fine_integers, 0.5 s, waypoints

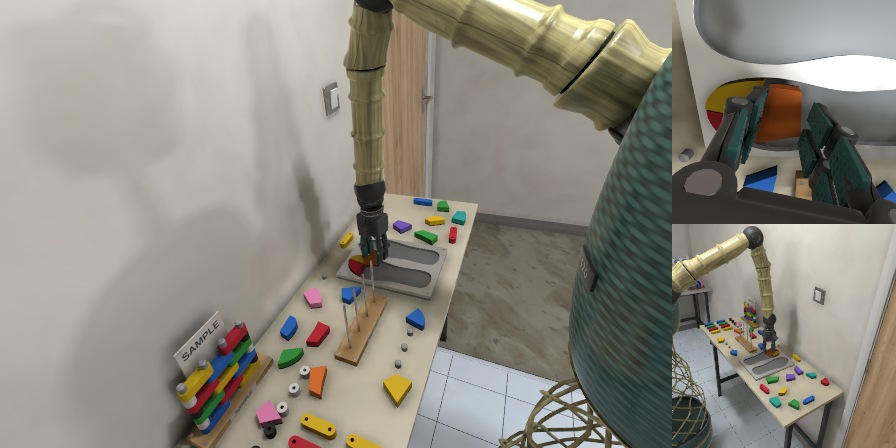R 593 -425 71, 0 -1 -100, -93 38 -1, 43. Base. Camera 353 395 730, 34 -78 -53, -94 -33 -12
59279,-42478,7067,17480,-26036,206,4335,0,0,0

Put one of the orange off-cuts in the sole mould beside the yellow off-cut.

59476,-42515,5171,17708,-25884,200,4118,1,0,2
